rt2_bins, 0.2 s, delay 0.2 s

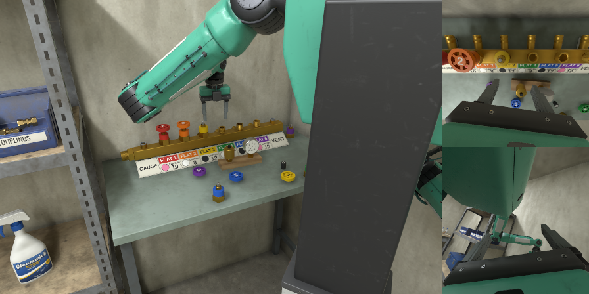R 158 25 331, -13 79 60, 90 -16 41, 110. L 378 558 182, 0 1 -100, 66 -75 -1, 70. Base. Camera -581 -16 609, 77 45 -45, 49 -87 -2

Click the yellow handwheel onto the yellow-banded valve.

0 128 128 128 128 128 128 0 125 100 121 127 128 157 94 128 128 128
